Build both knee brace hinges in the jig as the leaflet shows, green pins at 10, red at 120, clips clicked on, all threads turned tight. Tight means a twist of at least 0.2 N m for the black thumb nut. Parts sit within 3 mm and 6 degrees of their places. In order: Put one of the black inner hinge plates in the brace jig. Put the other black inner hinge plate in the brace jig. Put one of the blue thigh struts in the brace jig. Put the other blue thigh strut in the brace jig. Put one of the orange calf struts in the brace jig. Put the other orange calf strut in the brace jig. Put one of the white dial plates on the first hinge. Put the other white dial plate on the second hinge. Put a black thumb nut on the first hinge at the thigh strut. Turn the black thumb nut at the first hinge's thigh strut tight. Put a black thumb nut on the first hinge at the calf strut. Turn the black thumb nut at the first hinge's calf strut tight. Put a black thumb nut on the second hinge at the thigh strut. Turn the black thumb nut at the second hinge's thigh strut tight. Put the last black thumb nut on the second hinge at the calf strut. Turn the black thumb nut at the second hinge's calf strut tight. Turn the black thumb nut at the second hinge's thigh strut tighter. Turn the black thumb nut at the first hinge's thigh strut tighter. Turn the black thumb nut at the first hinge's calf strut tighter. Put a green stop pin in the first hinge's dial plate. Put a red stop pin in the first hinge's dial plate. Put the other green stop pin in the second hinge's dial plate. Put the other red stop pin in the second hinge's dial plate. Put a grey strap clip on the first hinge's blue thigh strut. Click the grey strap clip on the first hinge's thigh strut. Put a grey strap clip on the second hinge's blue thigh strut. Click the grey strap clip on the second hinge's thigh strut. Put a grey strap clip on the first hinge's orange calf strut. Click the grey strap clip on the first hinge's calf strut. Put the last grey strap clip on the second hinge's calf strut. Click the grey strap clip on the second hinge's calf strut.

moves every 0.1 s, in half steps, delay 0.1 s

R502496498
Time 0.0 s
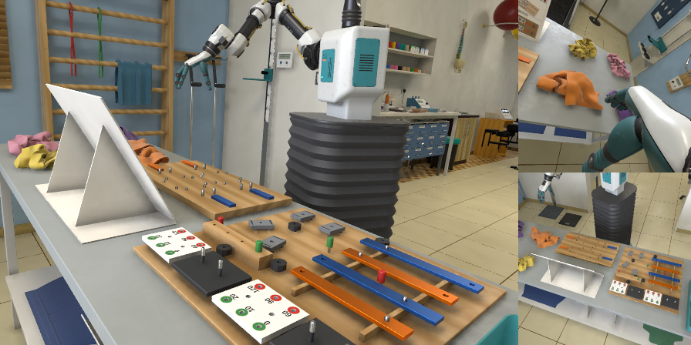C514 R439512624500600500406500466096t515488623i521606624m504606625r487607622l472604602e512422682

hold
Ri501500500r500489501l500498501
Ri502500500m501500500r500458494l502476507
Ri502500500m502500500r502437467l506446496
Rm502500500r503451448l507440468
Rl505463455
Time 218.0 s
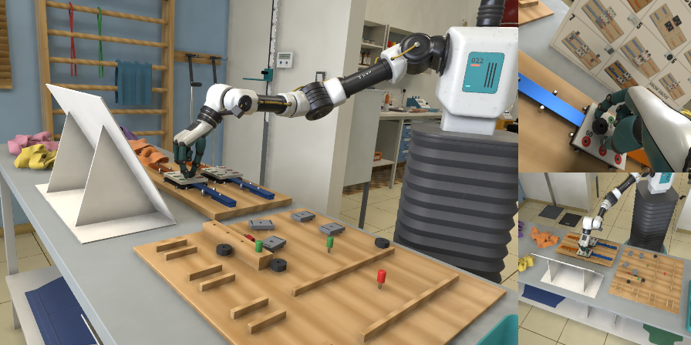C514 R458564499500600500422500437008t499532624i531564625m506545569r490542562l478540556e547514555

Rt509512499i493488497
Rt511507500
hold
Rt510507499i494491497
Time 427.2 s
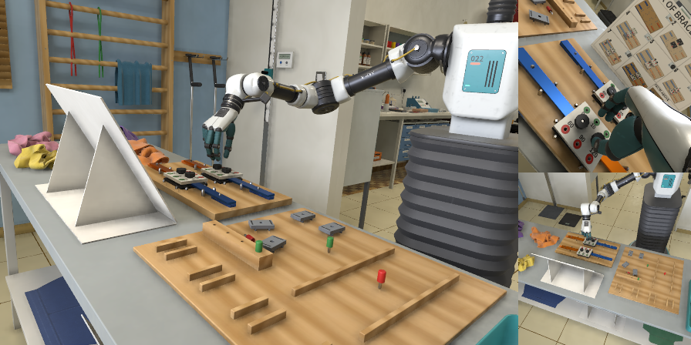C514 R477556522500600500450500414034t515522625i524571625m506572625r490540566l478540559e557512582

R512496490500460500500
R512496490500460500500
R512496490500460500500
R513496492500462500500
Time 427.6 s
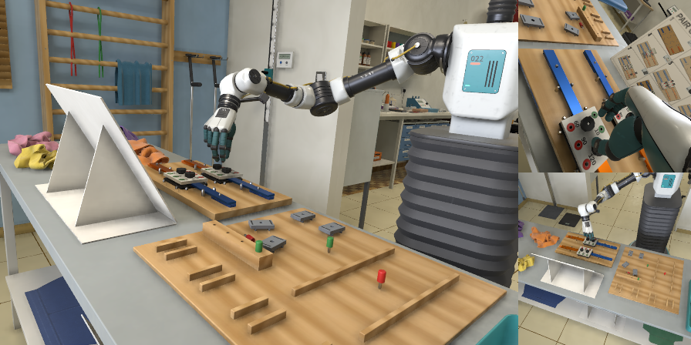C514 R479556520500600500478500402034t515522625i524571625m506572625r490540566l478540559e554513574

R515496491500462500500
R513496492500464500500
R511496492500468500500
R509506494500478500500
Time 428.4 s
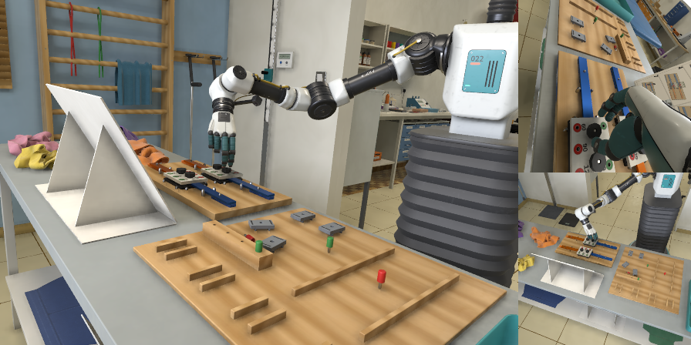C514 R481560517501600500512500401034t515522625i524571625m506572625r490540566l478540559e552514563

R504518499
R504508499
R504502501
hold
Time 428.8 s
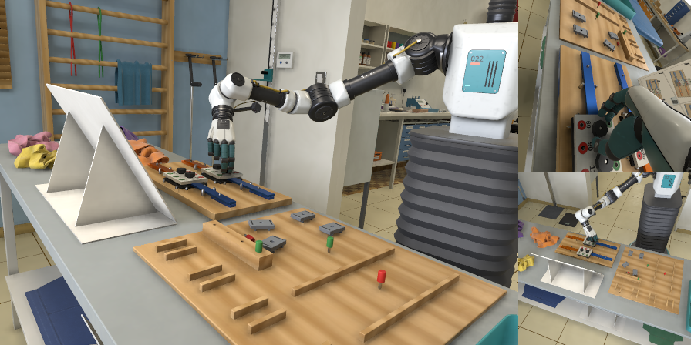C514 R481564517501600500511500401034t515522625i524571625m506572625r490540566l478540559e552515562

hold
hold
Rt500506500i500496501m500495500
hold
Rt500506500i500495500m500495500
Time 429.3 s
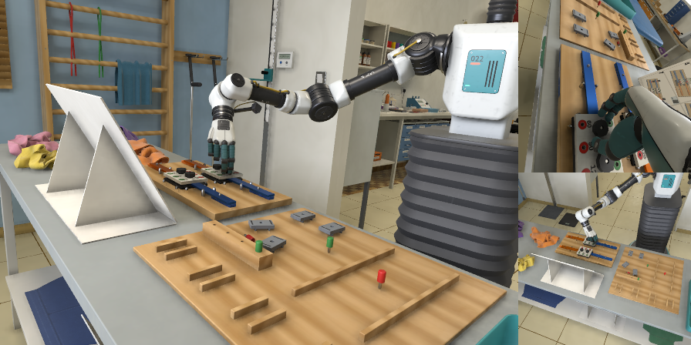C514 R481564517500600500511500401032t515524625i524570625m506570625r490540566l478540559e552515562

Rt500500499i500493500m500495500
Rt500499500i500493500m500495500
Ri500494500m500495500
Ri500498499m500494500
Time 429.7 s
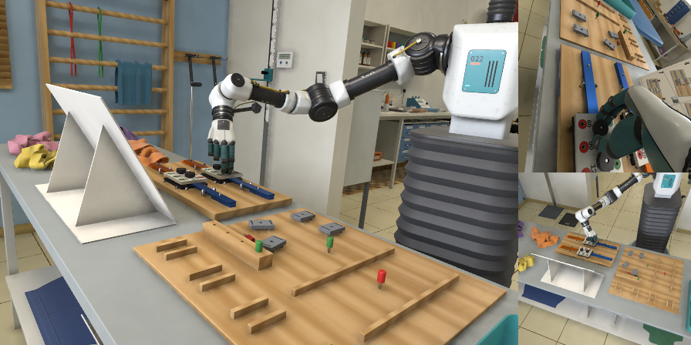C514 R481564518500600500511500401023t515526624i524563626m506563626r490540566l478540559e552515562

Rt500502499i499497499m500499499
Rt501514496i498492497m500495497r500500499l501500499
Rt502524493i498488496m500491495r500500497l501500497
R502494502500512500500t502524493i498487496m499490496
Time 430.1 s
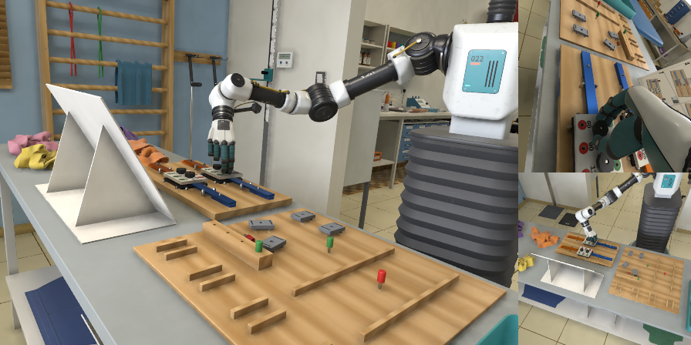C514 R481564517500600500511500401019t515527624i524561626m506561625r490540566l479540559e552515562

R502494502500532500500m499490496r500500497l501500498
R504494501500550502500t503522494r500500497l501500498
R504496501500556502500m500489495l500500498
R502496502500558500500t506525492i497487495m500487494r500500497l500500498
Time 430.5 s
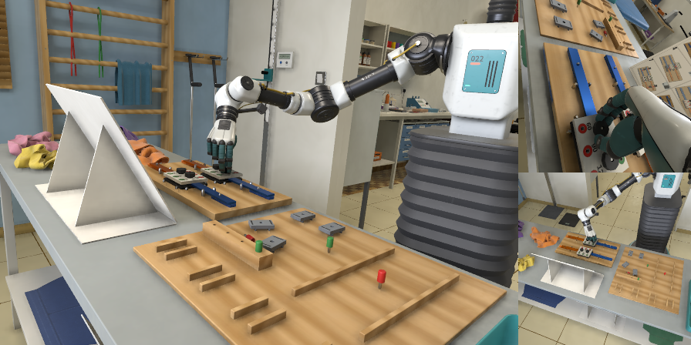C514 R481564517500600500488500401018t512528624i524559626m506562626r490540562l479540555e555517569

R500496500500558500500t508527490i497486495m499485493l500500498
R502496500500558500500t509530489i497485494m499483492r500501497l500501498
R502494500500558502500l500501498
R502494502500558502500t509530488r500501498
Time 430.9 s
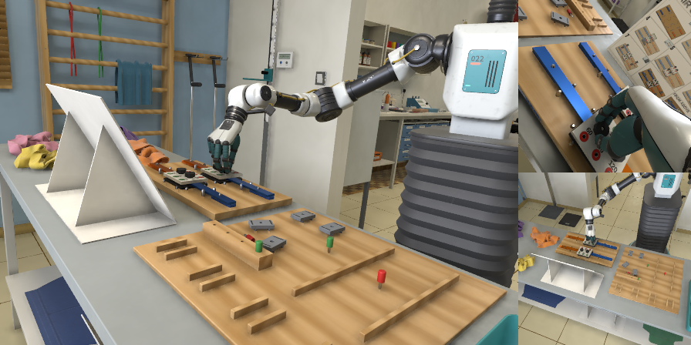C514 R482564517501600500451500413017t511528624i524558625m507562626r490541558l479540553e560518580

R502496502500558500500t510530488m497482491l500501499
R502496502500558500500
R502496502502558500500t511529489r499501499l500501499
R502494500502558500500
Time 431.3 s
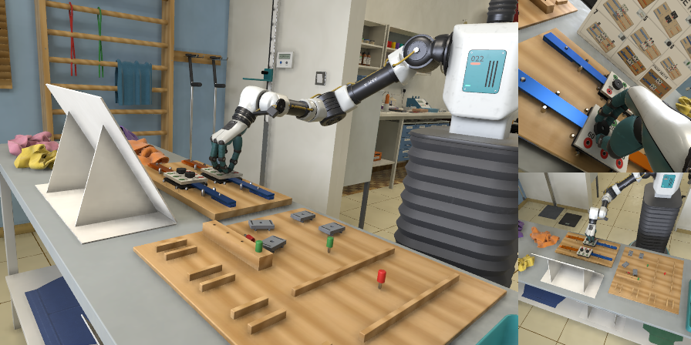C514 R482564517500600500422500438015t510530623i525558625m504562625r490541557l478541551e564521582

R500494500502560500500
R502494502500552500500t513528489i496486494m502483492r500501499
R502494502500536502500
R502494502500524502500t515528489i496486494m501482491
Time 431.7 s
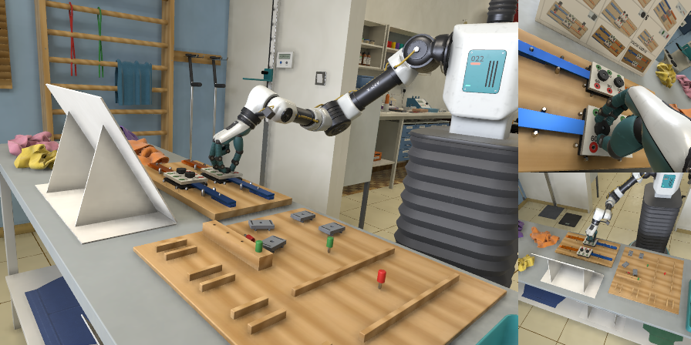C514 R481564517500600500404500471015t509530623i525557625m506563626r490543556l478542551e567529575

R502494502502520500500
R502494502502520500500t517529488
R502496502502522500500
R502496500500500500500
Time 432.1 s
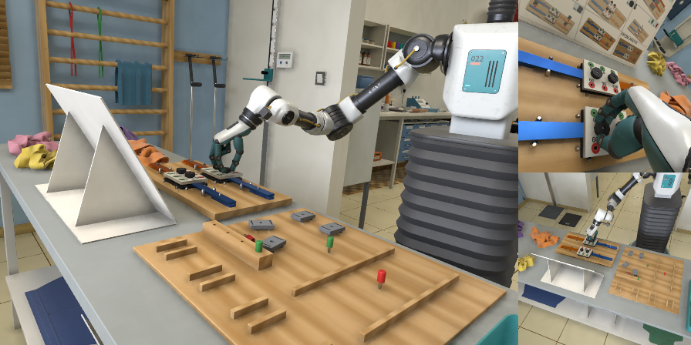C514 R481564517500600500402500482015t509530623i525557625m506563626r490543556l478542551e568532572

Rt518529488m499481490
hold
hold
hold
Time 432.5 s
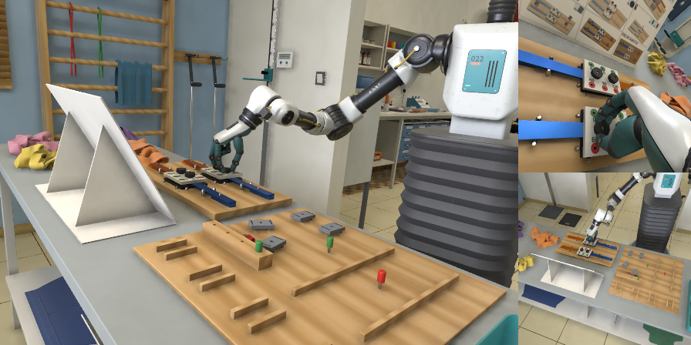C514 R481564517501600500402501480015t511530624i525557625m507563625r490543556l478542551e568531572

R504494499500490500500t514527490m499483491
R504494499500478500500t508512497i498494498m499492497
R504494499500474500500t500499500i500501500m500501500
R504494499500480500500t499498500i500502500m500503500
Rt499496500i500504500m501504500
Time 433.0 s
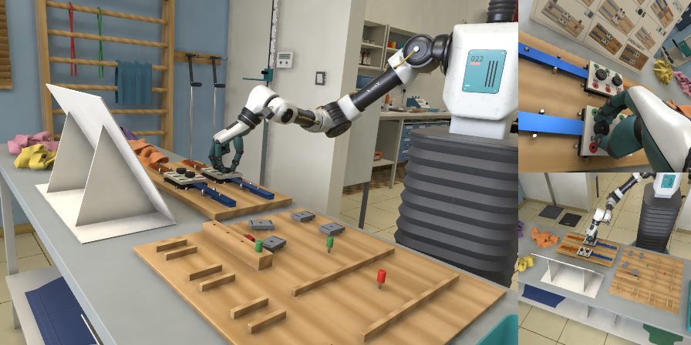C514 R481564517501600500406501467019t511528624i526559626m506564626r490543556l478542551e567529576

R502496500498496500500t501492500i500512500m500508500r500498502l500499501
R502492500t503494500i499513499m500508499r500498506l501498505
R502482502t503498501i498508500m500504500r500500505l500498504
R502462500t502501500i498502500m500499500r500500503l501498504
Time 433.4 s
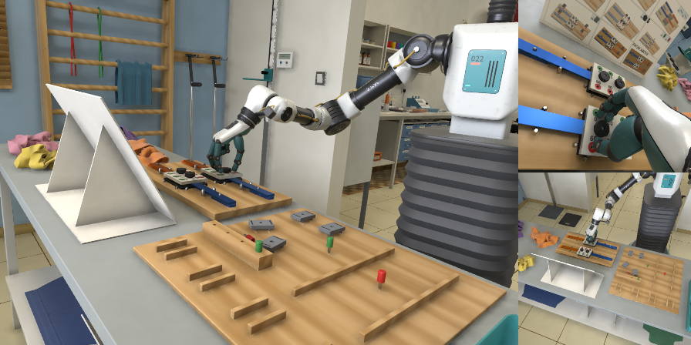C514 R481564517501600500407500463034t512522624i526570625m507572625r490541558l478541552e566528577

R502448500t501501500i499499500r500500502l501498503
R502456500r500500502l501499503
Rt501500500i500499500r500500502
R502494500502500500500r500500502
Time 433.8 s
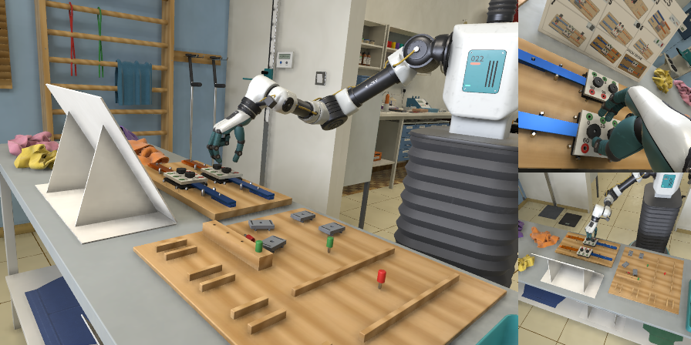C514 R481556517500600500407500464034t514523624i524571625m507571625r490541563l479538558e564524579

Rr500500502l500500501
hold
Rr500499501l500501501
Rr500499501
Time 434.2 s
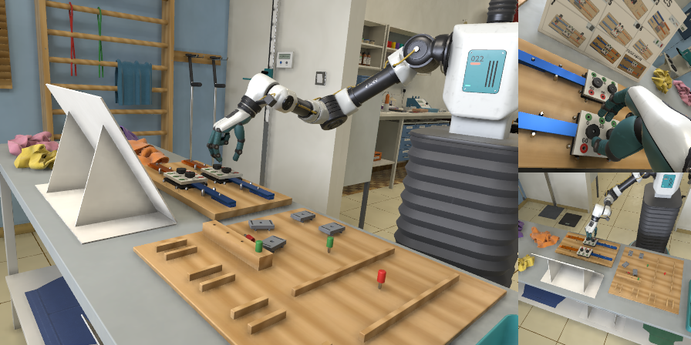C514 R481556517501600500407501464033t515522624i524571625m507571625r490541565l479539559e564524578

hold
hold
R502498498
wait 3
B501497503
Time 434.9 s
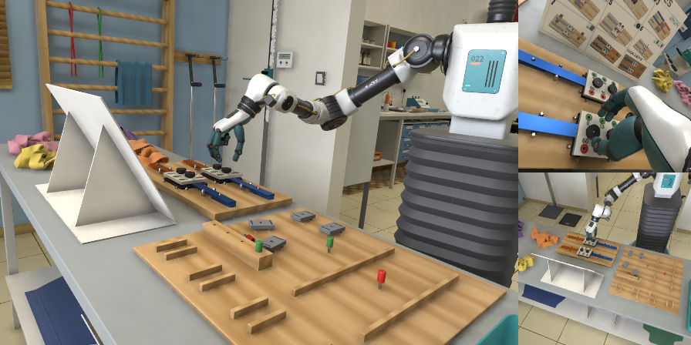C514 R481556517501600500407501464033t515522624i524571625m507571625r490540566l479539559e564524578

B503487512
B506473523
B510462534
B512455539
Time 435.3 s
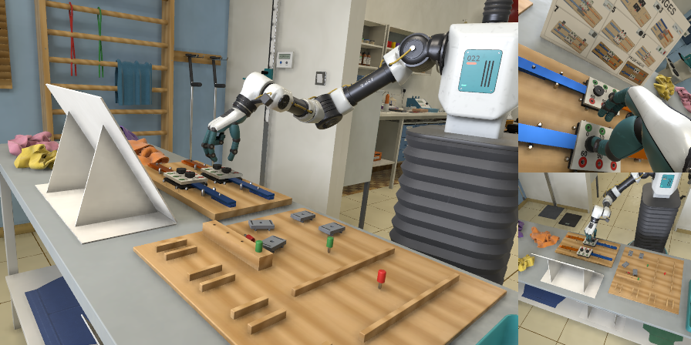C514 R476556512500600500409500459033t515522624i524571625m507571625r490540566l479539559e558524577

B512454540
B511458537
B508470528
B504483515
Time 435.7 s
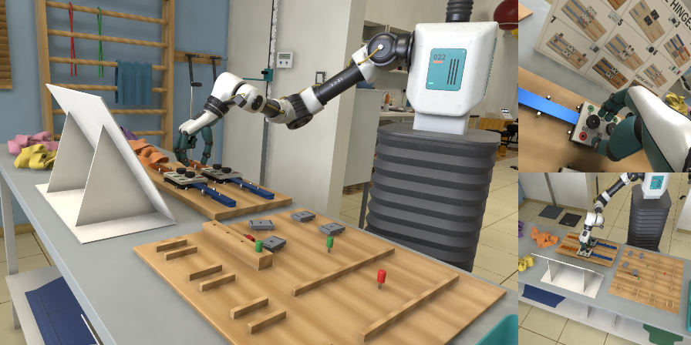C514 R458557499501600500414501449033t515522624i524571625m507571625r490540566l479539559e531524572

hold
hold
hold
hold
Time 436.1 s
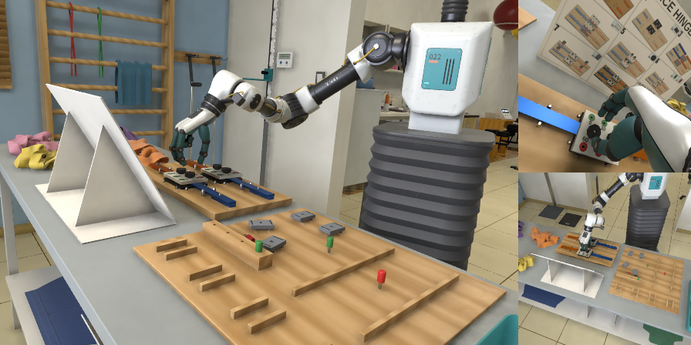C514 R460556498500600501414500448033t515522624i524571625m507571625r490540566l479539559e530524572

hold
hold
hold
hold
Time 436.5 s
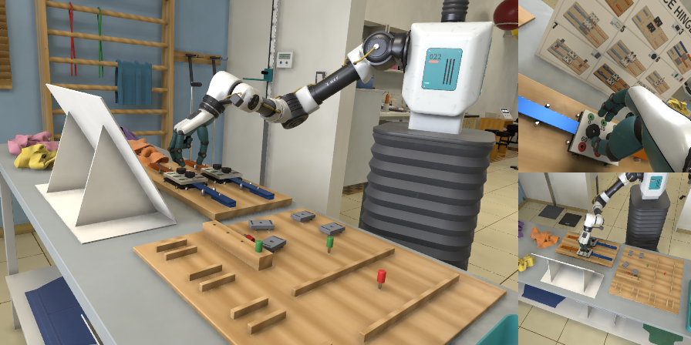C514 R458557498501600500414501448033t515522624i524571625m507571625r490540566l479539559e530524572

hold
hold
R502496500500498500500
R502498500500490500500
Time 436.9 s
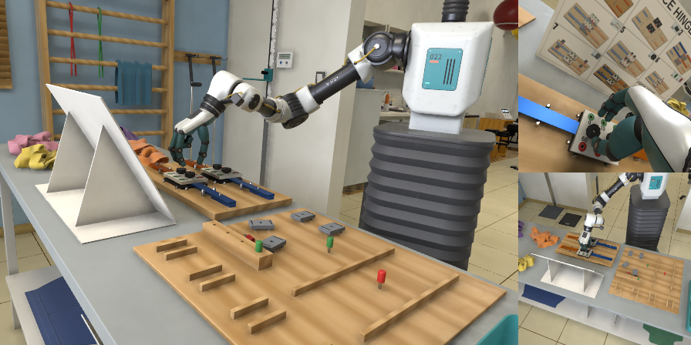C514 R459556498501600500414501448033t515522624i524571625m507571625r490540566l479539559e530524572

R502498502500482500500
R502500502500472500500
R500498502500464500500
R500498502498458500500
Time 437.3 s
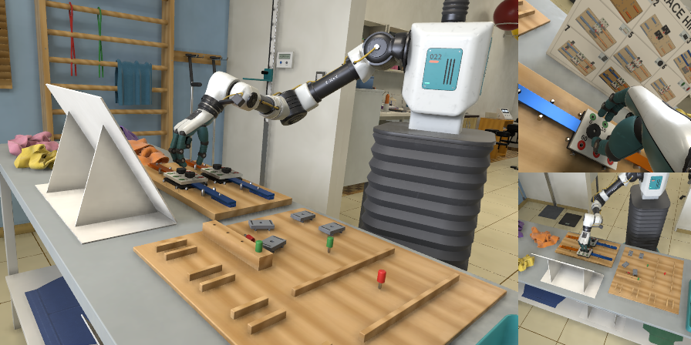C514 R459557498501600501423501436033t515522624i524571625m507571625r490540566l479539559e529522574

R502498500498458500500
R502500500498460500500
R502498500500460500500
R502498502500458500500
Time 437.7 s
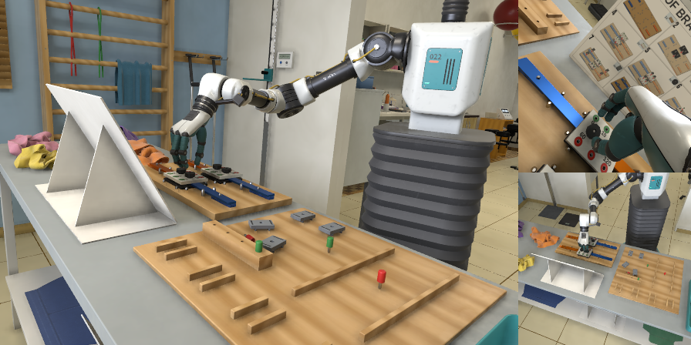C514 R458557498500600500444500417033t515522624i524571625m507571625r490540566l479539559e526517577

R502498502500458500500
R500500502500460500500
R502498500498460500500
R502498500498460500500
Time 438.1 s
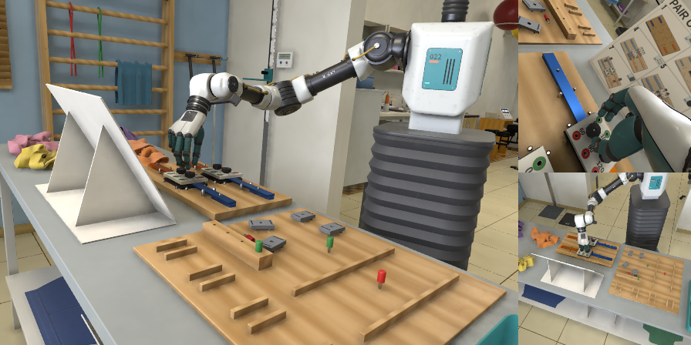C514 R458558498500600500469501405033t515522624i524571625m507571625r490540566l479539559e524515575

R502498502500458500500
R502500502500458500500
R502500502500460500500
R502500502500466500500
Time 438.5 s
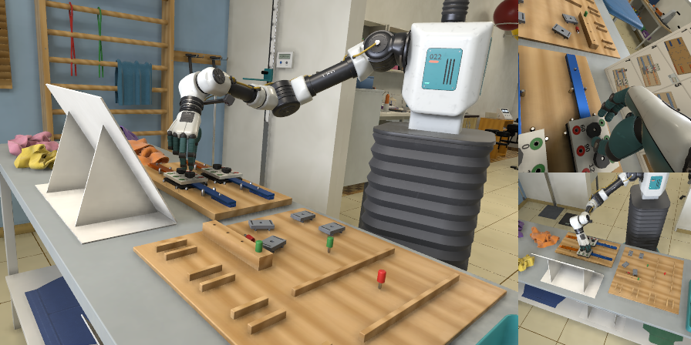C514 R458559498500600500497500400033t515522624i524571625m507571625r490540566l479539559e522515568

R504498501500474500500
R504498501500486500500
hold
hold
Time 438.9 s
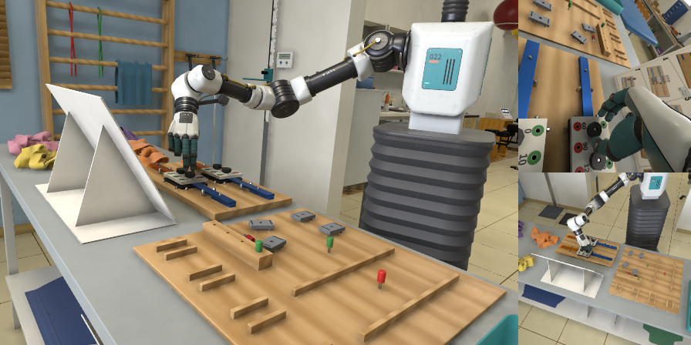C514 R458559498501600500513500401033t515522624i524571625m507571625r490540566l479539559e521515562

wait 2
R502508502500500502500
R501520504
R503524504
R502518502
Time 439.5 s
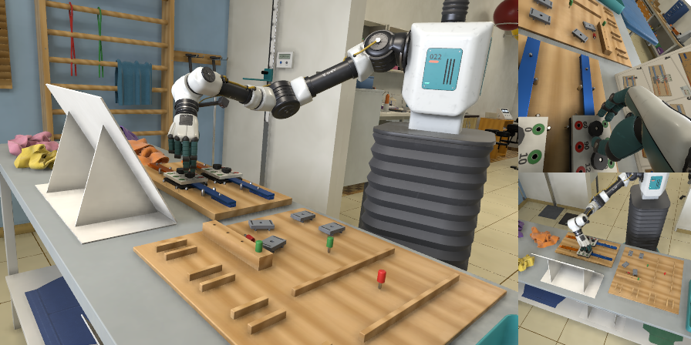C514 R458561499500600500513500401033t515522624i524571625m507571625r490540566l479539559e522515561

hold
hold
R502496502
hold
hold
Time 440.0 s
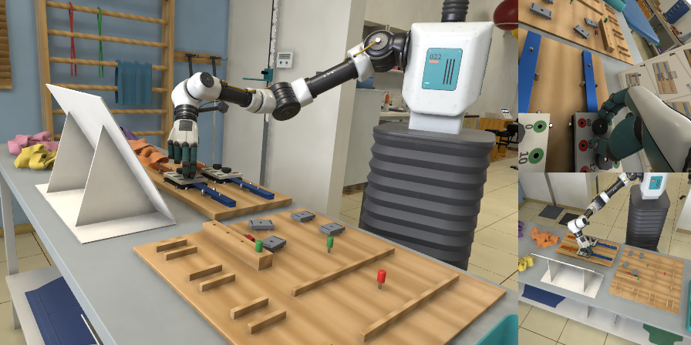C514 R458564499500600500513500401033t515522624i524571625m507571625r490540566l479539559e522516561

Rt500504500i500496500m500495500
hold
Rt500504500i500495500m500495500
Rt500504500i500495500m500495500
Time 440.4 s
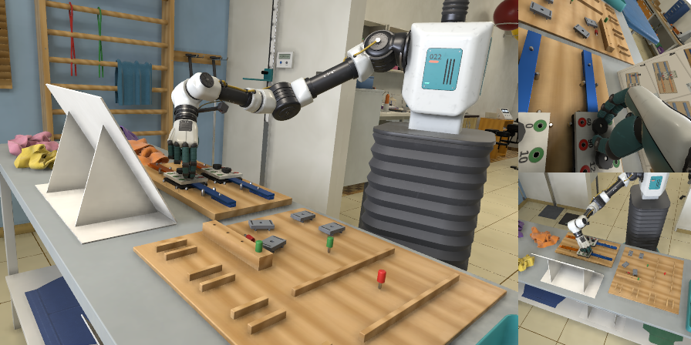C514 R458564499500600500513500401026t515526624i524567625m507566625r490540566l479539559e522516561

Rt500504500i499500500m500495500
Rt500504500i500501500m500494500
Rt500501500m500500499
Rt501510497i500493498m499494497r500500499l500500499
Rt502520493i498487497m499489495r500500497l500500497
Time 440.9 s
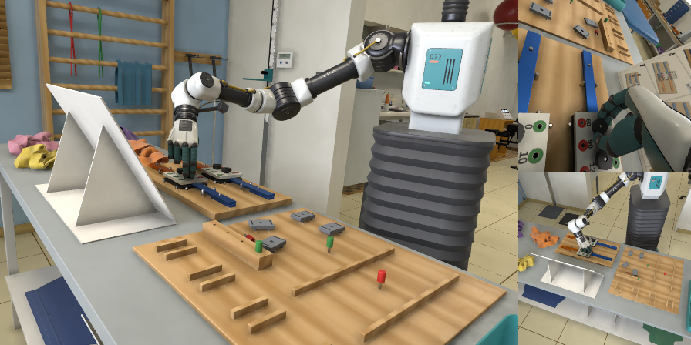C514 R458564499500600500513500401021t515529624i524567625m507564626r490540566l479539559e522516561

Rt502520493m499488495l501500497
R504496501500514500500r500500497
R502496502502534500500r500500497l501501498
R502496502502550502500l501501498
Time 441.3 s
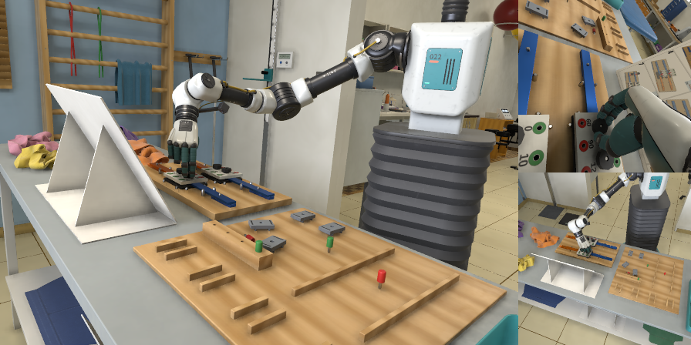C514 R458564499500600500503500400017t514531624i523564625m506562625r490540562l479540556e523517564

R502496502500556502500t504522492i499488496m500488495r500500497l500500498
R502496502498558502500t506526490i498487496m500486494l500500498
R502494502498558500500t509528489i498487496m499484493r500501497l500500498
R502494500500558500500i497487495l500501498
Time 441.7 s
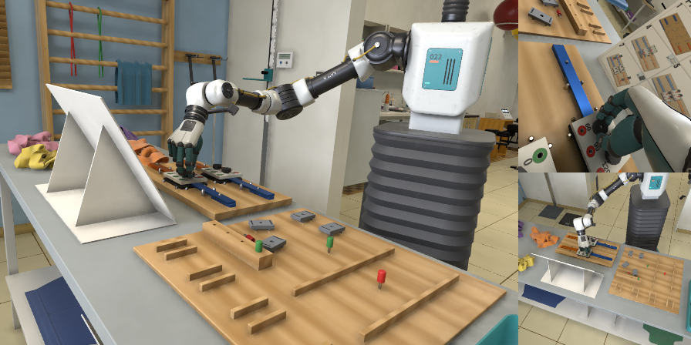C514 R458564499500600500470500405016t510531623i524562625m507563625r490540559l479540553e525517572

R502496500500558500500t512528488m499483492
R502496500500558500500r499501499l500501499
R504494499500558500500t513528489i497486495m500488494l500501499
R504494499500552500500
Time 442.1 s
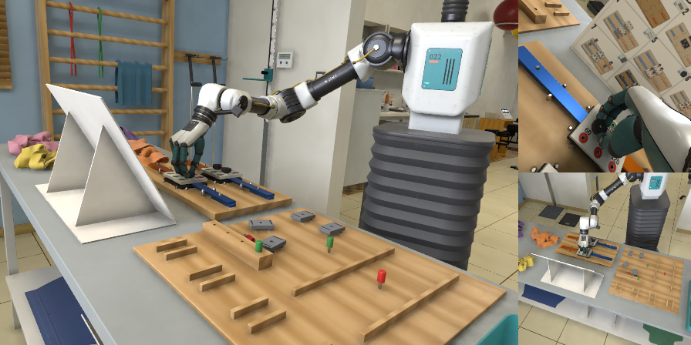C514 R458564499500600500432500426014t509532623i525563625m506560625r490541557l478541551e529522576

R504494499500538500500t514528489m499487494r500501499
R504494499500526500500t516528489
R502494500500520500500
R502494500500520500500t518528488i496485494r500501499
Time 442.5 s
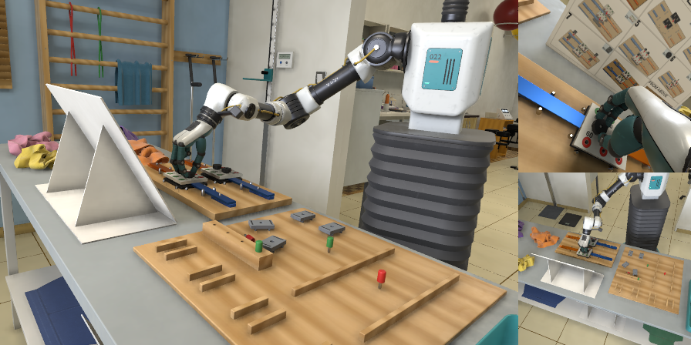C514 R458564499500600500420500440014t508533623i525563625m505560625r490542556l478542551e531525574

R502494500500520502500
R504496497500522500500i496483494m500491496
R507496493500520500500m501498499
R507496493500520500500i497481493m501503502
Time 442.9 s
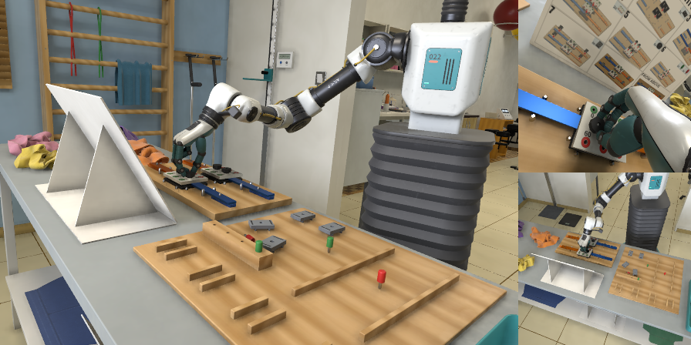C514 R457564500500600500412500453008t511535623i524565625m505550621r490543556l478542551e533528571

R505496493500520500500
R504496491500520498500
R504496491500518498500
R504496491500526500500t517525488i497480492
